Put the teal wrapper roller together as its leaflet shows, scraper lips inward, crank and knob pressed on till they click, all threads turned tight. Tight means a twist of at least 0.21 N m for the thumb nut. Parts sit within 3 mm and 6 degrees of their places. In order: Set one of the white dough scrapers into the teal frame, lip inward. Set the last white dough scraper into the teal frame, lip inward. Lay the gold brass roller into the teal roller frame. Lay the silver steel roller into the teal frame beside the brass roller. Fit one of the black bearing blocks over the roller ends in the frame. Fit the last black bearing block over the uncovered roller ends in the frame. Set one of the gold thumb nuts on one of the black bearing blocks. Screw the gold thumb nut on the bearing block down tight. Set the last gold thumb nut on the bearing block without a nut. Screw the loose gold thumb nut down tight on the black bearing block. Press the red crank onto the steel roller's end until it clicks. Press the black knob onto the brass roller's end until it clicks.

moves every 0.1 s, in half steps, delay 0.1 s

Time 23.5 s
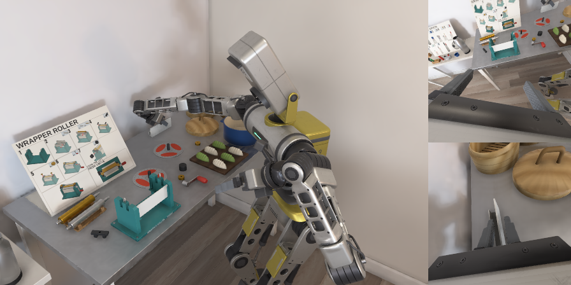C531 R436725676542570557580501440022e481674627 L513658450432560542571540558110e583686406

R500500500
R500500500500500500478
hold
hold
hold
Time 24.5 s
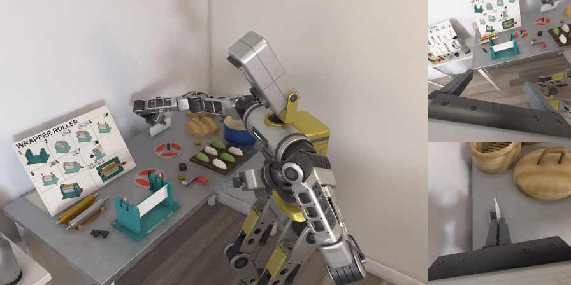C531 R435722675539571559583501444002e484673631 L513658450432560542571540558110e583686406

R493472482502468500500
R491472474502464502500
R491472472502464502500
R490474467502464500500
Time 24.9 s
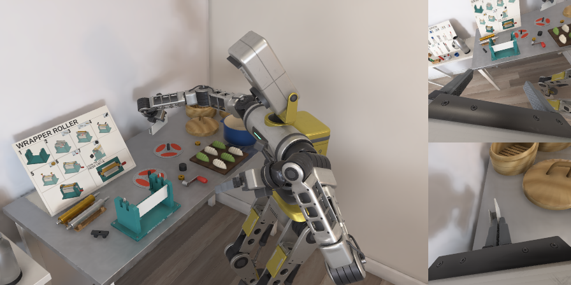C531 R433716670521570568595503468002e493668639 L513658450432560542571540558110e583686406

R490476463502464500500
R490474461502464500500
R490474459502466500500
R488474455502466500500
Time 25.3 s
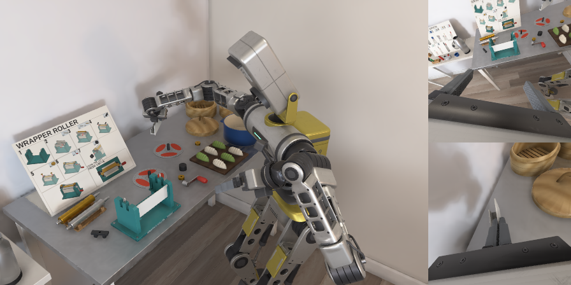C531 R431711662502569573600503495002e499664643 L513658450432560542571540558110e583686406

R488474453502464500500
R488474451502464500500
R488474451502464500500
R486474449500464500500
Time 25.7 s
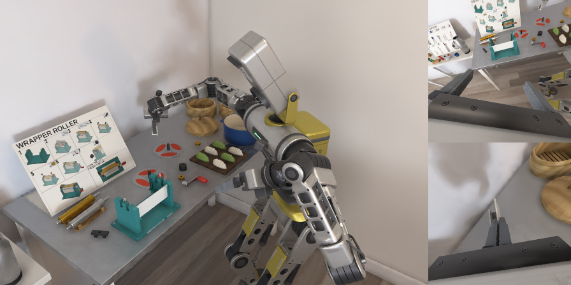C531 R428705651481567572597503523002e502661646 L513658450432560542571540558110e583686406

R487474445500464500500
R489474443502464498500
R489476441502464498500
R489476439502464500500
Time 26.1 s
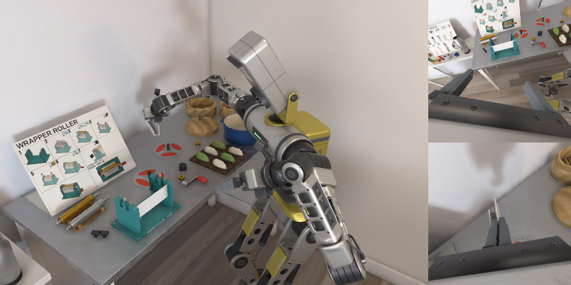C531 R425699639463567564587502549002e504660646 L513658450432560542571540558110e583686406

R489474437502464500500
R489474435502464498500
R489476431502464498500
R489476429502464500500
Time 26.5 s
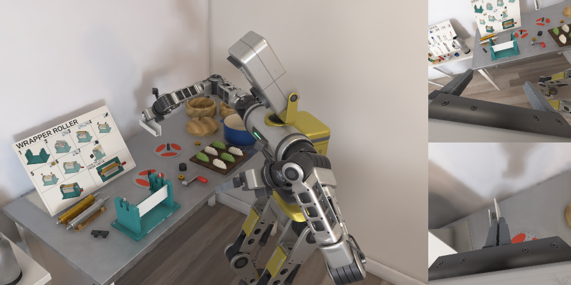C531 R423694624447566553571500571002e503660646 L513658450432560542571540558110e583686406

R489478429502464500500
R491478428500464498500
R492476424500464498500
R492476422502464498500
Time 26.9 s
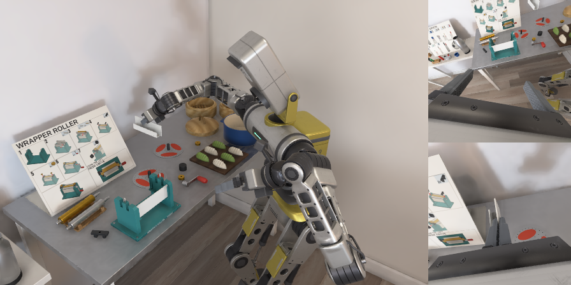C531 R421688608435566537549499587002e500661644 L513658450432560542571540558110e583686406

R492478420502464498500e473506485
R492478418500464498500e473504483
R494478416500464498500e469504479
R494482414500464498500
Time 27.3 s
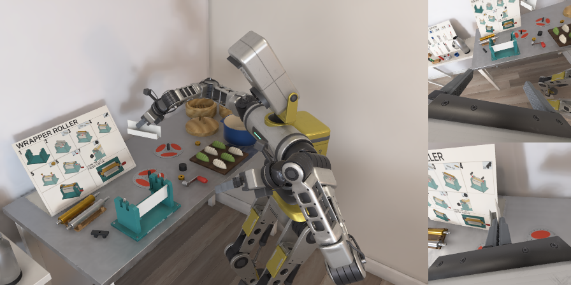C531 R419684590428567519523497597002e494662640 L513658450432560542571540558110e583685406

R494482412500464498500
R496482408500464498500
R498484406500464500500
R498486406500464500500
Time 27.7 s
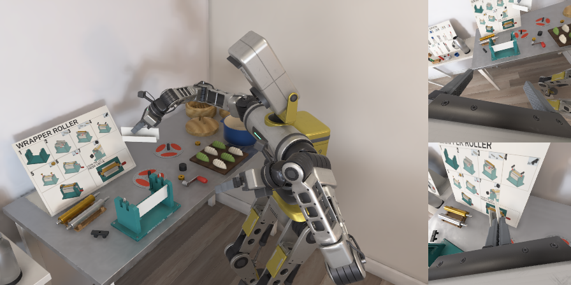C531 R418680569427568499495497600002e485665633 L513658450432560542571540558110e583686406

R501490404500464498500
R503492400500464498500
R503494398500462498500e462502450
R505500396500462498500e464504448
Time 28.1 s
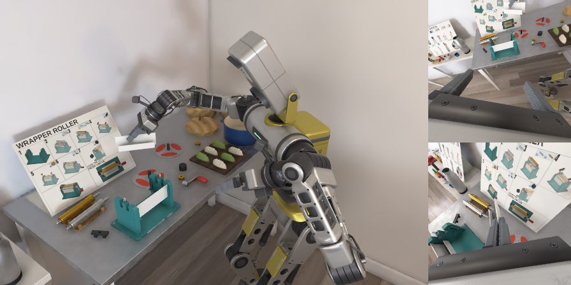C531 R418678547431569479467496594002e476666623 L513658450432560542571540558110e583685406

R509504396500464498500e466508446
R513512398498464498500e471510445
R513518400498464498500e476512451
R517530405498464498500e480514453
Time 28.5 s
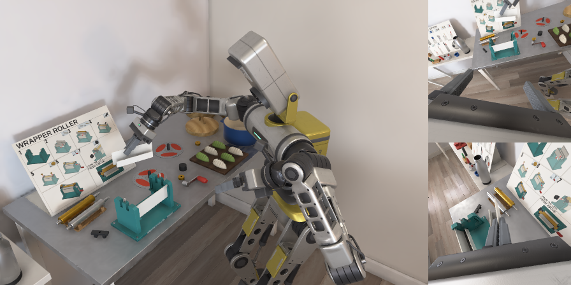C531 R420680525441570461443498582002e469668611 L513658450432560542571540558110e583685406

R520538413498464498500
R521544431498466498500
R518546451498470498500
R513538475498478498500
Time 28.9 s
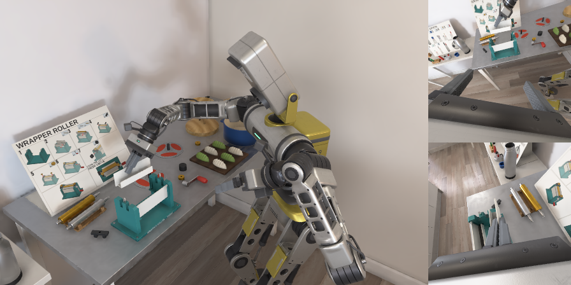C531 R424690509454571446424499565002e467673605 L513658449432560542571540558110e583685406

R506524490498486500500
R502512498500494500500
hold
hold
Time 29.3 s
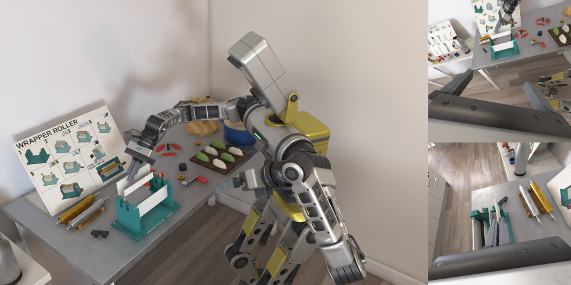C531 R425693508458571443420500560002e468675605 L513658449432560542571540558110e583685406

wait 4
R500502500
R500506500500498500500
R500510502
R500510502
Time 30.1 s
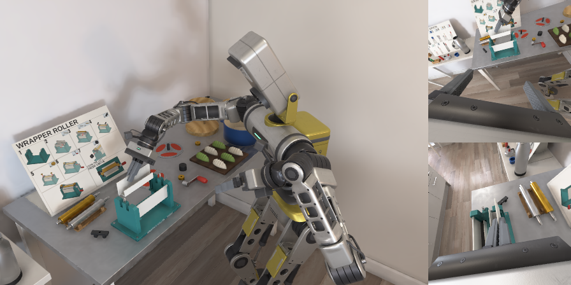C531 R425694508458571443419500559002e468675605 L513658449432560542571540558110e583685406

R502512500
R502512500
R500510500
R498510500
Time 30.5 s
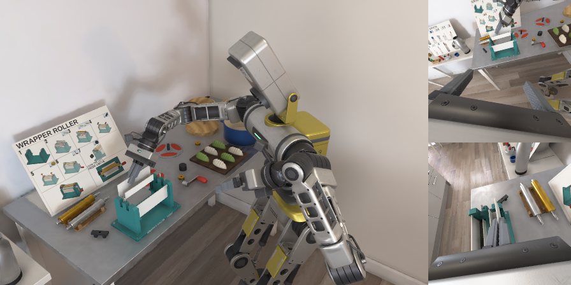C531 R425697508458571443419500559002e469676606 L513658450432560542571540558110e583685406

R500510500
R500510500
R500510502
R500512502
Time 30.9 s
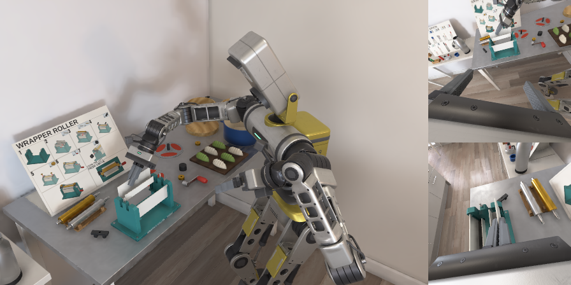C531 R425699508458571443419500559002e469677606 L513658450432560542571540558110e583685406

R500512500
R500510500
R500510500
R500510500
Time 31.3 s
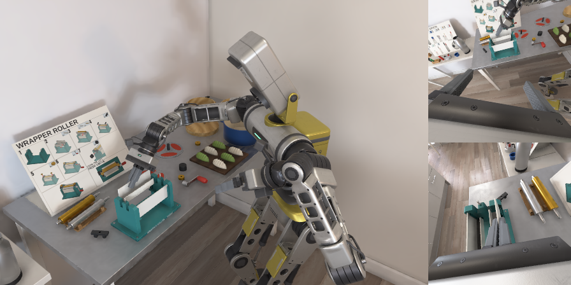C531 R425701508458571443419500559002e469678606 L513658450432560542571540558110e583685406

R500510500
R500510500
R500510500
R500510500
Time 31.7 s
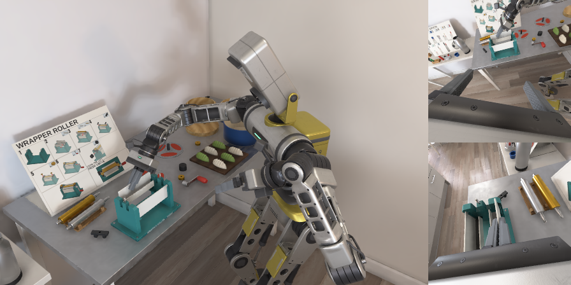C531 R425704508458571443419500559002e470679606 L513658450432560542571540558110e583685406

R500510500
R500510500
R500510500
R500510500
